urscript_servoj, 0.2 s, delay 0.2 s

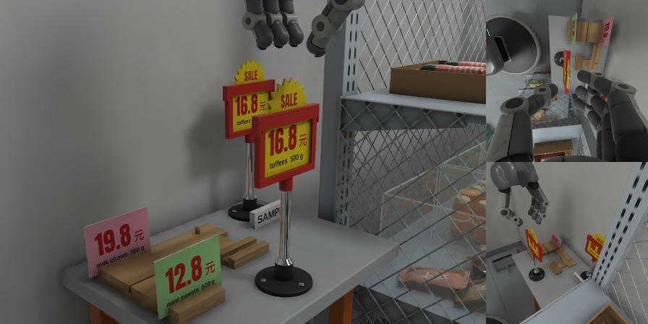R joints 0 -4 -8 82 -39 115 -38, 484 -61 338, 13 -2 -99, 98 -14 13, 31, tips 0 -29 176, 30 26 178, 0 26 178, -30 26 178. Torso joints 521. Base. Camera 167 504 363, 55 -78 -28, -82 -58 0
servoj([-0.0079, -0.0628, -0.1369, 1.4321, -0.6835, 2.0148, -0.6624])
rq_move(203)
set_thumb([0.000, -0.029, 0.176])
set_index([0.030, 0.026, 0.178])
set_middle([0.000, 0.026, 0.178])
set_ring([-0.030, 0.026, 0.178])
set_torso([0.521])
set_base([0.000, 0.000, 0.0000])

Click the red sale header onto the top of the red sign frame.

servoj([-0.0084, -0.0797, -0.1351, 1.4166, -0.7171, 2.0698, -0.6916])
rq_move(202)
set_index([0.030, 0.027, 0.178])
